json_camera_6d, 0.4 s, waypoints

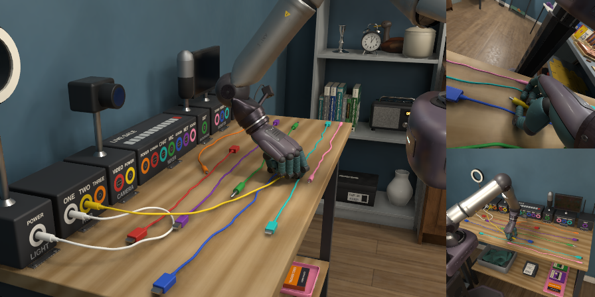R 144 68 1054, 11 88 46, 81 19 -56, 7, tips 18 31 106, 18 63 108, 6 44 74, -10 40 66, -21 39 59. Base. Camera 1196, 0 -95 -32
{"arm": {"position": [0.144, 0.068, 1.054], "rotation": [0.575, -0.436, 0.692, 0.810, 0.186, -0.556], "gripper": 0.007, "thumb": [0.018, 0.031, 0.106], "index": [0.018, 0.063, 0.108], "middle": [0.006, 0.044, 0.074], "ring": [-0.010, 0.040, 0.066], "little": [-0.021, 0.039, 0.059]}, "base": [0.000, 0.000, 0.000]}

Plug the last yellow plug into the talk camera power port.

{"arm": {"position": [0.144, 0.070, 1.055], "rotation": [0.576, -0.435, 0.692, 0.810, 0.188, -0.556], "gripper": 0.000, "thumb": [0.018, 0.033, 0.106], "index": [0.019, 0.057, 0.108], "middle": [0.006, 0.044, 0.074], "ring": [-0.010, 0.040, 0.066], "little": [-0.021, 0.039, 0.059]}, "base": [0.000, 0.000, 0.000]}
